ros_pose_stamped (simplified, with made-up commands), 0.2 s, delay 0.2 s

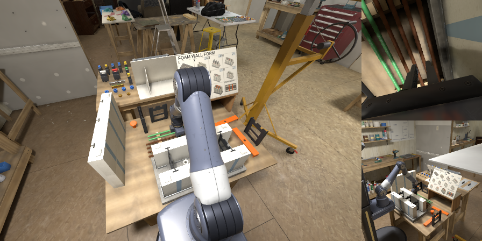R 529 -46 90, 0 0 -100, -100 1 0, 21. Base. Head -20 47. Camera 16 126 821, 64 -24 -73, -35 -94 0
pose: {position: {x: 0.5290, y: -0.0461, z: 0.0905}, orientation: {x: 0.705, y: -0.710, z: 0.000, w: 0.001}}
gripper: {position: 0.0205}
base: {forward: 0.0000, left: 0.0000, turn_left: 0.000}
head: {pan: -0.355, tilt: 0.819}

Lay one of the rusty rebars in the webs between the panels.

pose: {position: {x: 0.5274, y: -0.0457, z: 0.0703}, orientation: {x: 0.705, y: -0.710, z: 0.001, w: 0.001}}
base: {forward: -0.0002, left: 0.0000, turn_left: 0.000}
